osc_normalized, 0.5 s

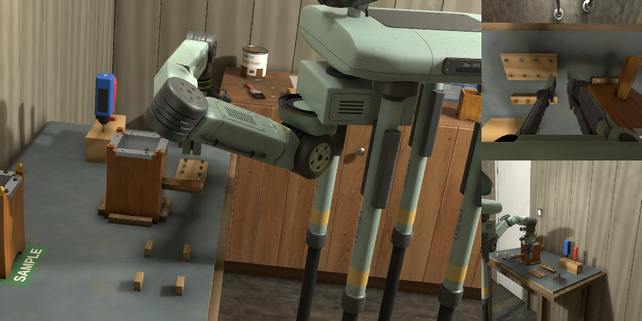R 433 -210 134, 0 1 -100, 25 97 1, 20. Base. Camera 743 1423 816, -24 -89 -39, -97 21 10

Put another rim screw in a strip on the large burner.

[-0.115, -0.137, -0.404, 0.000, 0.000, 0.000, 0.67, 0.000, 0.000, 0.000]
